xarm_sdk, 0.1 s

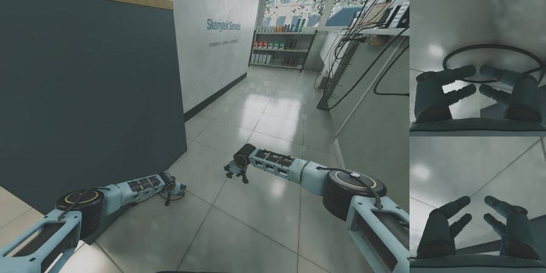R 628 -141 131, 33 9 -94, -27 96 0, 23, tips 19 -20 131, 19 19 131, -19 19 131, -19 -19 131. L 593 177 1, 36 -4 -93, 11 99 0, 4, tips 19 10 109, 19 -10 109, -19 -10 109, -19 10 109. Base. Camera 140 2 739, 80 2 -60, 2 -100 0
right.set_servo_cartesian([628.3, -140.9, 131.0, -180.0, 19.8, -164.6])
right.set_gripper_position(175)
right.move_thumb(18.5, -19.9, 131.0)
right.move_index(18.6, 19.3, 131.0)
right.move_middle(-18.6, 19.0, 130.7)
right.move_ring(-18.6, -19.4, 130.8)
left.set_servo_cartesian([593.4, 177.0, 1.1, -179.9, 20.9, 173.7])
left.set_gripper_position(32)
left.move_thumb(18.6, 10.2, 108.8)
left.move_index(18.6, -10.2, 108.8)
left.move_middle(-18.6, -10.1, 108.8)
left.move_ring(-18.6, 10.1, 108.9)
base.move(0.0, 0.0, 0.0)

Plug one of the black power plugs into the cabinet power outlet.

right.set_servo_cartesian([628.4, -141.0, 131.2, -180.0, 19.8, -164.6])
right.set_gripper_position(177)
right.move_thumb(18.5, -20.0, 131.1)
right.move_index(18.6, 19.5, 131.1)
right.move_middle(-18.6, 19.2, 130.8)
right.move_ring(-18.6, -19.6, 130.7)
left.set_servo_cartesian([592.5, 175.2, 0.8, -179.9, 21.0, 173.4])
left.set_gripper_position(34)
left.move_thumb(18.6, 10.2, 108.9)
left.move_index(18.6, -10.2, 109.0)
left.move_middle(-18.6, -10.6, 108.9)
left.move_ring(-18.6, 10.6, 108.9)
base.move(-0.1, 0.0, 0.0)
